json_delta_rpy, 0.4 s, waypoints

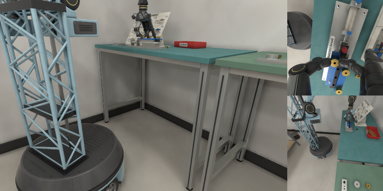R 591 -139 927, 0 0 -100, 99 -16 0, 18, tips 0 -23 157, 30 101 175, 0 18 159, -30 108 171. Base. Camera -510 -825 951, 80 49 -35, 53 -85 1

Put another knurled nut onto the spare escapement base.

{"arm": {"position": {"x": -0.4, "y": 1.0, "z": -0.3}, "rotation": {"roll": 0.0, "pitch": 0.0, "yaw": -13.4}, "grip": 0.02, "thumb": {"thumb_x": 0.0, "thumb_y": 5.3, "thumb_z": -2.2}, "index": {"index_x": 0.0, "index_y": 6.0, "index_z": -4.3}, "middle": {"middle_x": 0.0, "middle_y": -10.8, "middle_z": -5.0}, "ring": {"ring_x": 0.0, "ring_y": 0.9, "ring_z": -0.6}}}
